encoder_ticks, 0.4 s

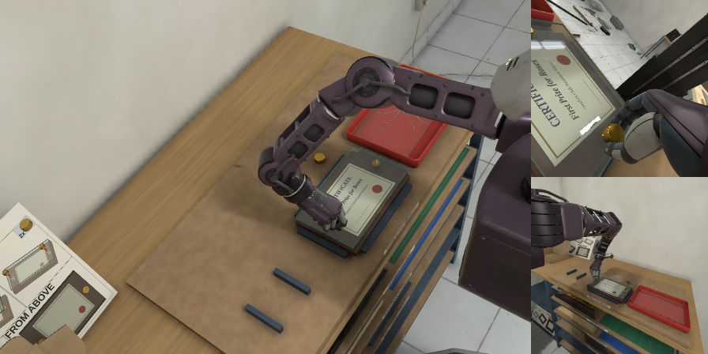R joints 93 1 -139 66 -39 80 27, 435 -41 71, 0 0 -100, -97 -25 0, 21, tips 11 22 104, 20 56 105, 5 55 105, -8 35 51, -18 34 46. Torso joints 769. Base. Camera 17 500 1089, 47 -43 -77, -79 -59 -15
3105,2060,461,2795,1601,2954,2357,21,11,22,104,20,56,105,5,55,105,-8,35,51,-18,34,46,769,0,0,2048

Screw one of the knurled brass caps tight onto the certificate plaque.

3075,2275,585,2924,1643,2726,2808,5,15,41,99,19,47,103,5,47,102,-8,35,51,-18,34,45,769,0,0,2048
